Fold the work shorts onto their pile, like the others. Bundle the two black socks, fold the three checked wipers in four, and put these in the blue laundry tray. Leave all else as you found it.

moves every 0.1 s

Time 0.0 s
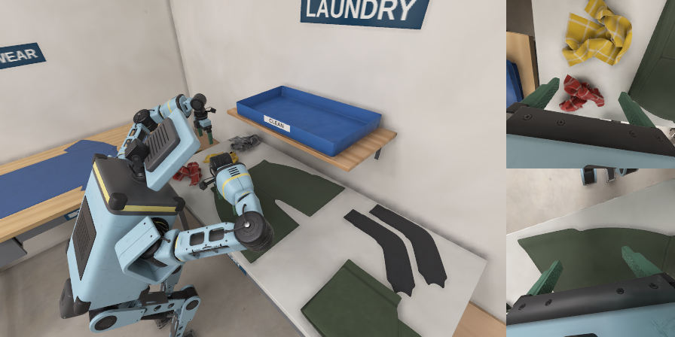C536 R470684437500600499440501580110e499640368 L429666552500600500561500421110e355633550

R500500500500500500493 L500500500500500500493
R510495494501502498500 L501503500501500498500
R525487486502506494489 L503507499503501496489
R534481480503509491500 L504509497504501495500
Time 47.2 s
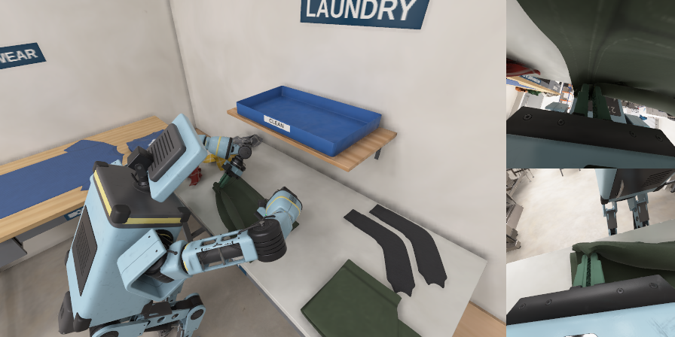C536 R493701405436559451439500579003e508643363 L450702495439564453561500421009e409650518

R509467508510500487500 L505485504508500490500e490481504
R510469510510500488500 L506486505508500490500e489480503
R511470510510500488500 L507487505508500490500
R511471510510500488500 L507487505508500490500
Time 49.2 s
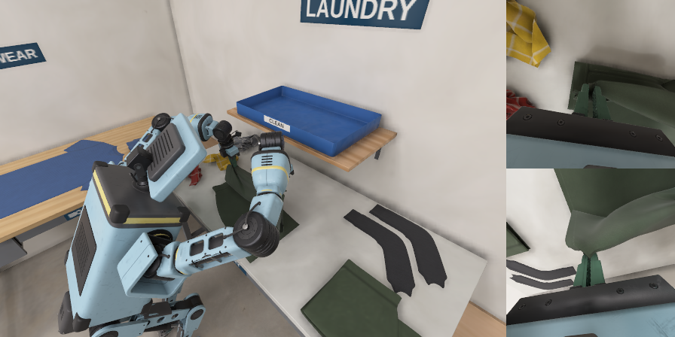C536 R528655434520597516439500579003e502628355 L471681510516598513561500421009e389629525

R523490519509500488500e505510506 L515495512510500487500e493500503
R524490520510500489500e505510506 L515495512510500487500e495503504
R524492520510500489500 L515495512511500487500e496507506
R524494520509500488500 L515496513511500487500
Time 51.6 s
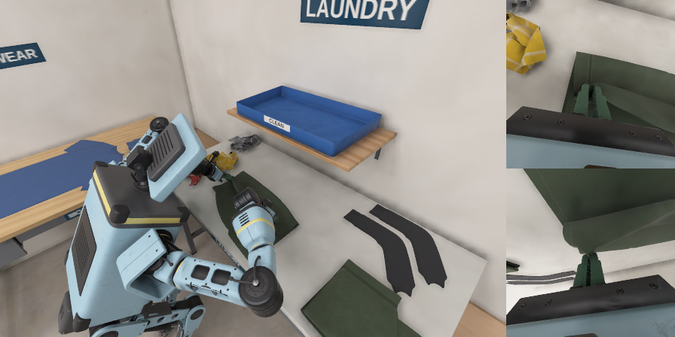C536 R516693424546581535439500579003e503652329 L463697504559567545561500420009e380638533

R483534484 L487518490501500498500
R483533485 L487518490501500498500e506508500
R489522490 L492511492
R496509496499500501500
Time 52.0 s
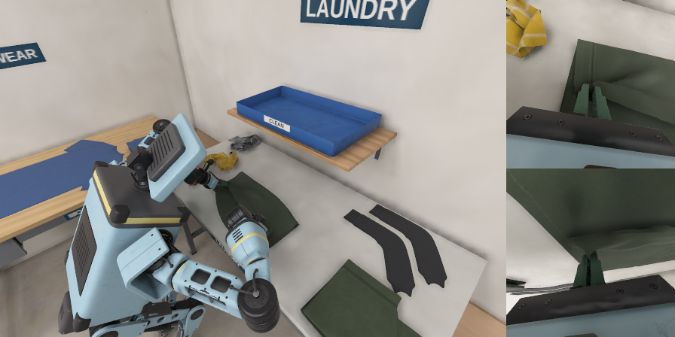C536 R510706418546581536439500579003e502657324 L459704500561565546560500420009e383641533

L499501500
hold
hold
hold
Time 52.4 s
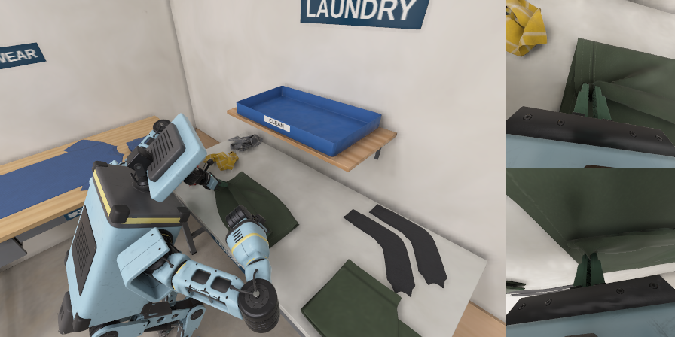C536 R509706418545582535439500579003e502657324 L458704500561565546560500420009e383641533

R494503499497500503521 L499502495498499503515
R489506497494500507525 L497505490495499507519
R487506495493500508500 L494505489494500508500
R487505493493500509513 L492504489494500508503
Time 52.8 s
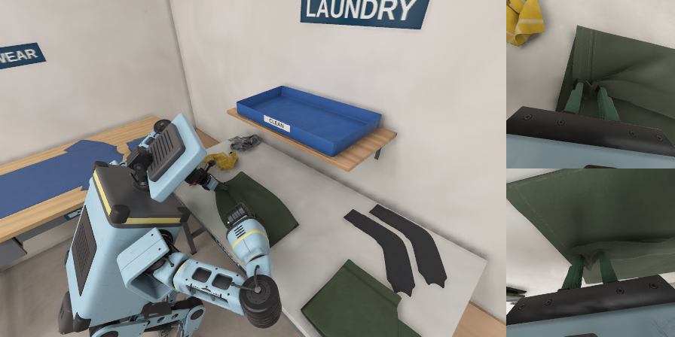C536 R505709416537589528439500579032e503656326 L456706497554573542561500421031e384641533

R486504492493500509500 L490503489494500508500
R485503491493500509503 L489503489494500508504
R484502490493500509500 L488503489494500508500e499496499
R485502489493500508500 L488502489494500507500e498494499
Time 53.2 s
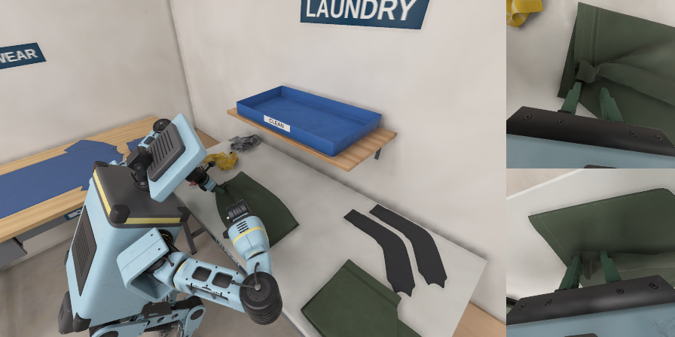C536 R498710412524595519439500579035e503655327 L451707492544583535561500421035e384640532

R491501493495500505500 L493501493496500504500e499497499
L498500497
R500500500
L500500500
hold
